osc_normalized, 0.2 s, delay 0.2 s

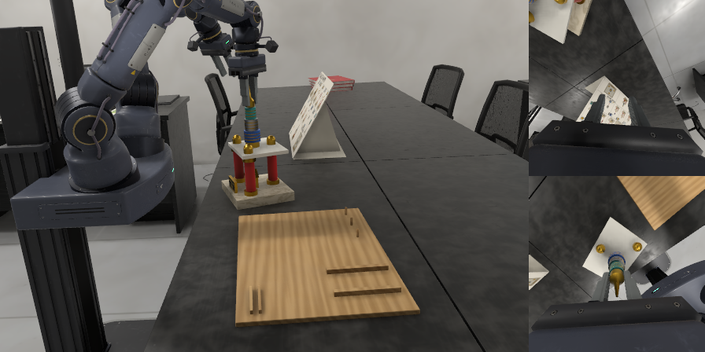R 406 90 277, 0 0 -100, -55 -83 0, 25. L 333 319 335, 30 33 -90, -74 67 0, 42. Base. Camera 472 -1220 483, -3 95 -31, 100 1 -6

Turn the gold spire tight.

[-0.002, -0.002, 0.000, 0.005, 0.002, -0.658, 0.65, 0.000, 0.000, 0.000, 0.000, 0.000, 0.000, 0.24, 0.000, 0.000, 0.000]
